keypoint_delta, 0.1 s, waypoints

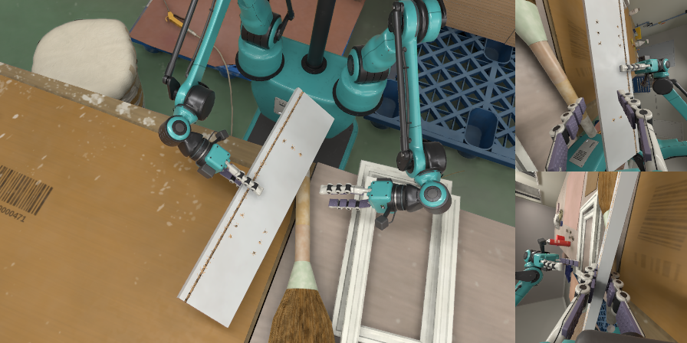R 15 1158 496, 77 51 -38, -45 86 23, 15. L 216 1147 472, -86 47 19, -45 -88 14, 63. Camera 1320, 2 90 43, 100 -2 0

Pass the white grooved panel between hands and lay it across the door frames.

R499512502505478498524455489 L503515496497464497477474504
